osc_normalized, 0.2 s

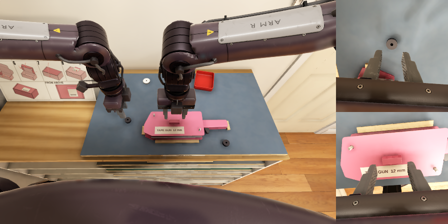R 406 13 122, 0 0 -100, 11 -99 0, 52. L 420 208 99, 0 -1 -100, 99 11 0, 34. Base. Camera 125 9 585, 53 5 -84, 10 -99 0

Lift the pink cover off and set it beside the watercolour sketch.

[0.001, -0.001, -0.072, 0.000, 0.000, 0.000, 0.06, 0.000, 0.000, 0.000, 0.000, 0.000, 0.000, 0.39, 0.000, 0.000, 0.000]
